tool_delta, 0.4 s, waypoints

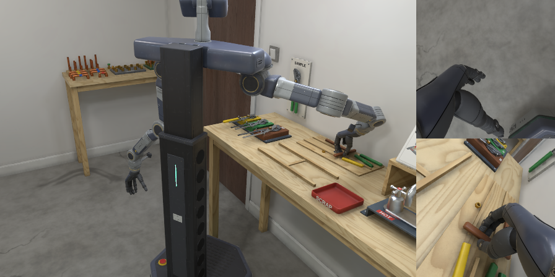R 608 733 1476, 0 100 0, -51 0 86, 12, tips 15 34 124, 23 61 125, 6 60 125, -10 40 59, -21 40 53. L -383 1115 1761, 36 88 -32, 67 -48 -57, 96, tips 15 12 123, 21 -106 124, 4 -106 125, -13 -107 122, -28 -104 102. Base. Camera 1612, 0 41 91, 100 0 0

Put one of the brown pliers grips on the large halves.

R500500465501500500488t501511496i499495498m500494497r500501499l500501498 L500499500500500500500 B500500500
